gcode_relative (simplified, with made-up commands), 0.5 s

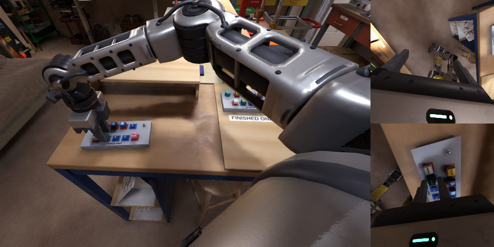R 493 -7 46, 0 0 -100, 85 -53 0, 26. L 291 340 315, 0 0 -100, 30 -96 0, 110. Base. Head -34 49. Camera 105 -44 435, 55 -37 -75, -56 -83 0

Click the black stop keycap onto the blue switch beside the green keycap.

T1 G91 G1 X-24.8 Y-71.2 Z28.0 A0.0 B-0.1 C1.9 S30.7
